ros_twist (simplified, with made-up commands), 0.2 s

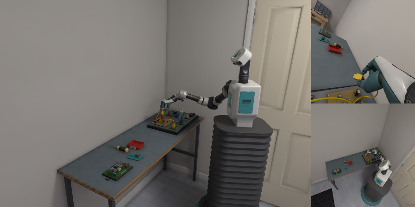R 566 -381 177, 38 24 -89, 78 43 46, 7, tips 17 31 125, 16 61 126, 6 46 62, -10 43 55, -22 42 50. Base. Camera 470 1568 888, 8 -95 -31, -100 -8 1

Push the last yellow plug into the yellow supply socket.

twist: {linear: {x: -0.095, y: -0.113, z: -0.009}, angular: {x: -0.54, y: -0.19, z: 0.42}}
gripper: {position: 0.000}
thumb: {thumb_x: 0.000, thumb_y: 0.000, thumb_z: 0.000}
index: {index_x: 0.000, index_y: 0.000, index_z: 0.000}
middle: {middle_x: 0.000, middle_y: 0.000, middle_z: 0.000}
ring: {ring_x: 0.000, ring_y: 0.000, ring_z: 0.000}
little: {little_x: 0.000, little_y: 0.000, little_z: 0.000}
cmd_vel: {linear: {x: 0.000, y: 0.000}, angular: {z: 0.00}}
